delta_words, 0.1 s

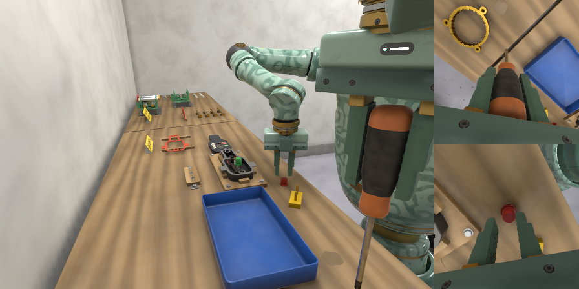R 173 331 638, 1 100 0, 99 -1 -17, 24. L 139 112 198, 1 100 0, -68 0 73, 29. Base. Camera 375, -2 35 93, 100 5 0

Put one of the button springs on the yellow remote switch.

R left 21 up 30 away 14 ccw 4 L right 0 close 29 B500500500
